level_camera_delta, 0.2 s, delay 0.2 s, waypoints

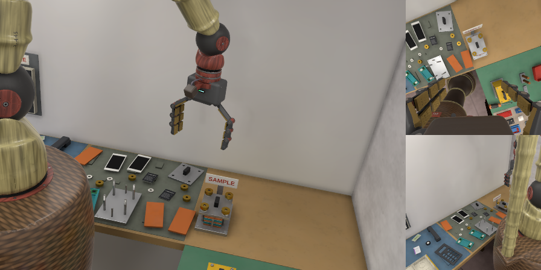R 58 552 1017, 0 100 -1, 88 -1 -47, 132. Base. Camera 883, 6 47 88, 99 -12 0

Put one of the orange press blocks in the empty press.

R463492531501495501500 B500500500
